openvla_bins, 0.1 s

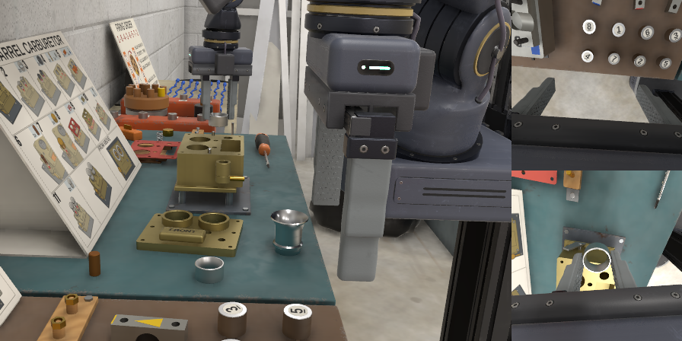R -71 -109 1072, -6 95 30, 96 -3 28, 36. L 56 32 377, -4 95 30, -3 -30 95, 110. Base. Camera 1128, 5 -95 -30

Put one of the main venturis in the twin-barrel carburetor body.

124 127 115 128 128 128 2 128 128 128 128 128 128 255 128 128 128
